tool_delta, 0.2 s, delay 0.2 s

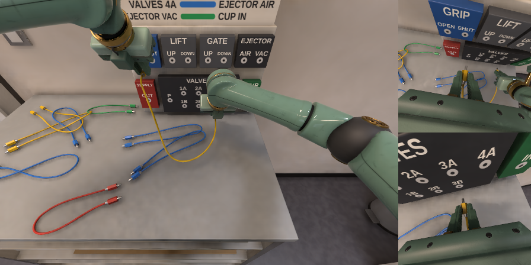R 60 393 483, 1 82 57, 100 0 -1, 13. L -147 198 420, 5 82 57, 100 0 -9, 13. Base. Head 0 46. Camera 1286, 0 72 69, 100 0 0

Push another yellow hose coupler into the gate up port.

R506500519500501500487 L507497502500500500487 B500500500 E500500
